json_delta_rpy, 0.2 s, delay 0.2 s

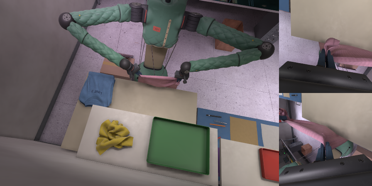R 500 -118 258, -13 60 -79, 44 -68 -59, 4. L 499 229 260, 4 0 -100, 0 -100 0, 5. Camera 1159 -45 1434, -38 -3 -93, -18 98 4

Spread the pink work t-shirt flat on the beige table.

{"right": {"position": {"x": 13.6, "y": -0.2, "z": -36.6}, "rotation": {"roll": 0.0, "pitch": -3.4, "yaw": 0.1}, "grip": 0.00}, "left": {"position": {"x": 13.3, "y": 0.3, "z": -37.4}, "rotation": {"roll": 0.2, "pitch": -4.0, "yaw": 0.0}, "grip": 0.00}}
